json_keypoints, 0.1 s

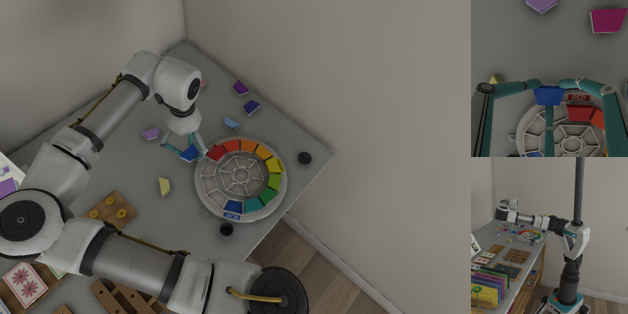R 130 -648 52, 0 0 -100, -100 -6 0, 39, tips 0 -23 199, 19 13 199, -28 15 200. Base. Camera 178 -226 818, -20 -42 -88, -95 30 7
{"arm": {"points": [130.1, -647.3, 171.8, 159.8, -646.1, 51.9, 100.7, -649.4, 51.8], "thumb": [0.0, -22.9, 199.3], "index": [19.5, 13.0, 199.3], "middle": [-27.6, 15.5, 200.3]}, "base": [0.0, 0.0, 0.000]}

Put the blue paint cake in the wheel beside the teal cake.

{"arm": {"points": [115.7, -612.8, 190.5, 135.9, -603.2, 70.5, 96.0, -622.8, 70.5], "thumb": [0.0, -19.3, 198.5], "index": [14.0, 13.2, 198.4], "middle": [-18.7, 10.1, 198.3]}, "base": [0.1, -0.1, 0.000]}
